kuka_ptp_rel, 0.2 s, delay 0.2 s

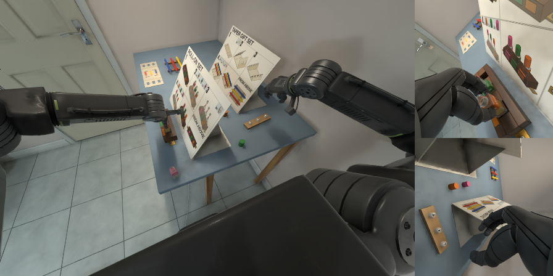R joints 125 104 -119 133 52 -67 4, 422 -439 190, 18 -50 -84, 94 35 0, 36, tips 13 15 104, 20 64 105, 5 63 105, -9 34 55, -18 33 50. L joints 102 12 -120 95 59 -60 97, 557 -13 84, 0 0 -100, -100 1 0, 19, tips 13 -23 105, 20 -55 105, 5 -55 105, -8 -36 47, -18 -35 43. Torso joints 721. Base. Camera 120 -30 540, 53 -22 -82, -38 -92 0

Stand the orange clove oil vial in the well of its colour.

R: GRIP(35.6)
L: PTP_REL {A1 -0.07, A2 0.03, A3 0.09, A4 0.00, A5 -0.05, A6 -0.07, A7 -0.04}
L: GRIP(4.7)
